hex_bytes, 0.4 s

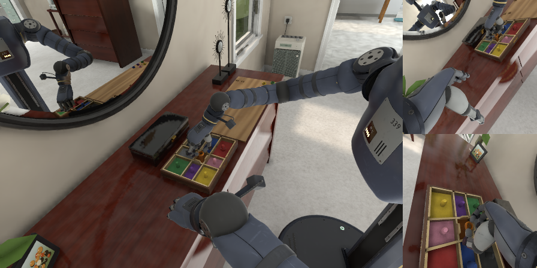R -58 632 615, 0 100 0, -89 0 -45, 9, tips 18 30 107, 18 63 108, 6 45 65, -10 42 57, -22 41 52. L -50 510 262, 0 100 0, 64 0 -77, 96, tips 15 12 123, 21 -106 124, 4 -106 125, -13 -107 122, -28 -104 102. Base. Camera 1461, -6 65 76, 100 9 0

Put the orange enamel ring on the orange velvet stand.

800800864800800800FFF800800800800800800800800800800800800800800800800800800800800800000800800800800800800800800800800800800800800800800800800
